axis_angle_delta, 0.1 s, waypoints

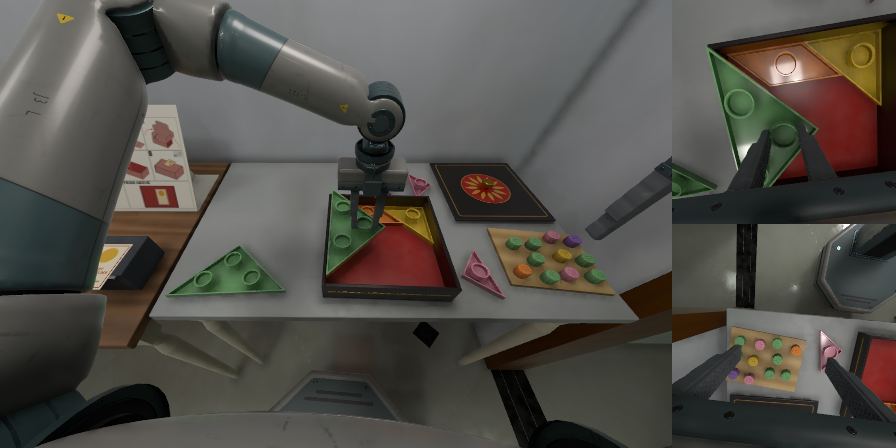R 392 -472 1010, 0 0 -100, 0 100 0, 128. L 497 -40 883, 0 0 -100, 3 -100 0, 40. Base. Camera 133 3 1290, 66 5 -75, 7 -100 0

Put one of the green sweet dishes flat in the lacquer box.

right position: 0.0 0.0 0.0; rotation: -0.35 -0.90 -0.27 0.1
left position: 0.0 0.0 -0.3; rotation: 0.98 0.01 -0.18 0.3; gripper: 2.5
base: 0.0 0.0 0.0
